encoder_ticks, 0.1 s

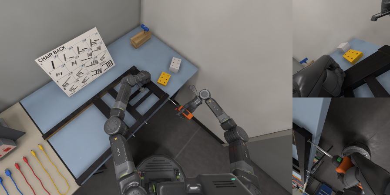R joints 69 28 -61 61 -68 96 -101, 487 -74 12, -62 78 -2, 7 2 -100, 0, tips 16 39 121, 21 56 122, 5 44 121, -12 48 119, -27 62 108. L joints 83 22 -70 38 117 -44 -51, 742 132 35, 19 -33 -92, -66 65 -37, 0, tips 21 -44 80, 19 -44 123, 6 -44 75, -10 -41 66, -22 -39 60. Torso joints 199. Base. Camera 182 221 930, 42 -7 -90, -2 -100 7
2830,2363,1349,2745,1279,3138,903,0,16,39,121,21,56,122,5,44,121,-12,48,119,-27,62,108,2989,2300,1246,2478,3381,1547,1462,0,21,-44,80,19,-44,123,6,-44,75,-10,-41,66,-22,-39,60,199,0,0,2048

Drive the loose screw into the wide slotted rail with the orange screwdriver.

2835,2349,1351,2718,1288,3149,891,0,17,66,108,20,44,118,5,37,117,-12,47,118,-26,60,108,2972,2287,1243,2449,3378,1542,1438,0,21,-44,81,19,-36,119,6,-44,75,-10,-41,66,-23,-39,61,197,0,0,2048
